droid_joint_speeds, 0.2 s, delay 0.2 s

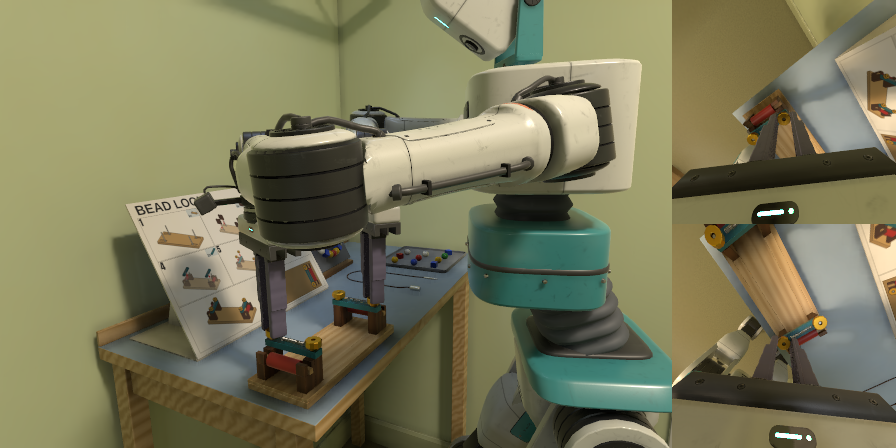R joints 96 6 -97 112 -87 82 73, 300 39 91, 1 0 -100, 54 -84 0, 23. L joints 80 47 -81 111 85 -94 -72, 426 197 89, 0 0 -100, 71 -70 0, 24. Torso joints 337. Base. Camera 165 774 358, 26 -95 -18, -97 -26 -4

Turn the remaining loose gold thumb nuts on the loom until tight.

[0.01, 0.03, -0.01, 0.01, 0.02, -0.05, 2.05, 1.00, -0.01, 0.01, 0.01, -0.03, 0.02, 0.01, -2.14, 1.00, 0.000, 0.000, 0.000, 0.00]
